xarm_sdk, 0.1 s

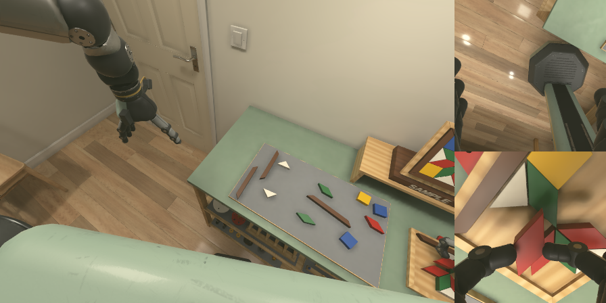R 293 -671 49, 0 0 -100, -91 -41 0, 22, tips 0 -22 129, 23 84 143, 0 19 131, -23 83 143. L 426 286 321, 0 0 -100, 0 -100 0, 126, tips 0 76 145, 23 -74 147, 0 -74 147, -23 -74 147. Base. Camera 125 11 731, 57 10 -82, 17 -99 0
right.set_servo_cartesian([292.6, -670.9, 49.2, -180.0, -0.2, -65.7])
right.set_gripper_position(152)
right.move_thumb(0.0, -21.6, 129.2)
right.move_index(23.0, 84.0, 142.7)
right.move_middle(0.0, 18.6, 130.6)
right.move_ring(-23.0, 82.7, 142.8)
left.set_servo_cartesian([426.3, 286.3, 321.3, -180.0, 0.1, 0.0])
left.set_gripper_position(850)
left.move_thumb(0.0, 75.7, 144.9)
left.move_index(23.0, -74.1, 146.5)
left.move_middle(0.0, -74.1, 146.5)
left.move_ring(-23.0, -74.1, 146.5)
base.move(0.0, 0.0, 0.0)

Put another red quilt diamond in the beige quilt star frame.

right.set_servo_cartesian([273.6, -709.0, 48.0, -180.0, -0.1, -66.9])
right.set_gripper_position(51)
right.move_thumb(0.0, -18.6, 127.7)
right.move_index(23.0, 83.9, 142.7)
right.move_middle(0.0, 13.9, 128.8)
right.move_ring(-23.0, 83.2, 142.5)
left.set_servo_cartesian([426.4, 286.4, 321.2, -180.0, 0.1, 0.0])
base.move(-0.1, -0.1, 0.0)
